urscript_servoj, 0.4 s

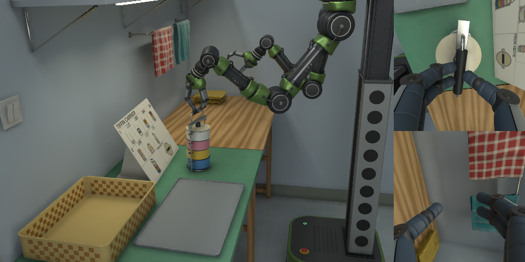R joints 0 5 136 0 -104 0, 598 -221 361, 97 0 -23, 23 0 97, 49, tips 0 -34 145, 12 33 146, -12 33 146. L joints 18 32 99 20 -95 157, 637 360 278, -1 0 -100, 97 -24 -1, 9, tips 0 13 145, 12 -13 146, -12 -13 146. Torso joints 666. Base. Camera 187 2036 787, 25 -91 -33, -97 -25 -4
servoj([0.0005, 0.0866, 2.3802, -0.0014, -1.8213, 0.0024]) # right
rq_move(155) # right
set_thumb([0.000, -0.034, 0.145]) # right
set_index([0.012, 0.033, 0.146]) # right
set_middle([-0.012, 0.033, 0.146]) # right
servoj([0.3098, 0.5502, 1.7345, 0.3452, -1.6658, 2.7330]) # left
rq_move(236) # left
set_thumb([0.000, 0.013, 0.145]) # left
set_index([0.012, -0.013, 0.146]) # left
set_middle([-0.012, -0.013, 0.146]) # left
set_torso([0.666])
set_base([0.000, 0.000, 0.0000])

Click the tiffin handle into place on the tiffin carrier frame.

servoj([-0.0020, 0.0910, 2.3734, -0.0034, -1.8207, 0.0035]) # right
rq_move(154) # right
set_index([0.012, 0.034, 0.147]) # right
set_middle([-0.012, 0.034, 0.147]) # right
servoj([0.3075, 0.5242, 1.7030, 0.3321, -1.6156, 2.7195]) # left
rq_move(255) # left
set_thumb([0.000, 0.009, 0.144]) # left
set_index([0.012, -0.008, 0.144]) # left
set_middle([-0.012, -0.009, 0.145]) # left
set_base([0.000, 0.000, -0.0002])
